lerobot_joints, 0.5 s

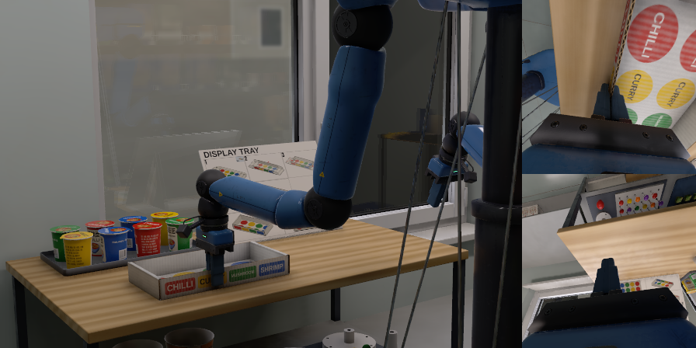R joints 15 -26 142 6 -91 -13, 347 -261 979, 44 0 -90, 0 100 0, 0. L joints 17 7 92 0 -99 -108, 460 332 845, 0 -1 -100, 100 -1 0, 6. Torso joints 750. Base. Camera -1017 1155 1357, 83 -54 -16, -54 -84 -2
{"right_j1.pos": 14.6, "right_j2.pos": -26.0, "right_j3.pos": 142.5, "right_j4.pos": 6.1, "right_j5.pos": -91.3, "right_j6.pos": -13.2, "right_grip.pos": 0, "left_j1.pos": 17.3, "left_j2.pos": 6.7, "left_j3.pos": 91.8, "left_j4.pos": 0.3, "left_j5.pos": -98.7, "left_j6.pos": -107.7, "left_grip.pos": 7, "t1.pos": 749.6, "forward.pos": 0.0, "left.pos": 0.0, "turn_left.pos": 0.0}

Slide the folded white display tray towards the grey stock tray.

{"right_j1.pos": 14.7, "right_j2.pos": -26.0, "right_j3.pos": 142.4, "right_j4.pos": 6.2, "right_j5.pos": -91.3, "right_j6.pos": -13.2, "right_grip.pos": 0, "left_j1.pos": 23.5, "left_j2.pos": 20.0, "left_j3.pos": 73.6, "left_j4.pos": 0.2, "left_j5.pos": -93.6, "left_j6.pos": -114.0, "left_grip.pos": 0, "t1.pos": 749.7, "forward.pos": -0.1, "left.pos": 0.0, "turn_left.pos": 0.0}
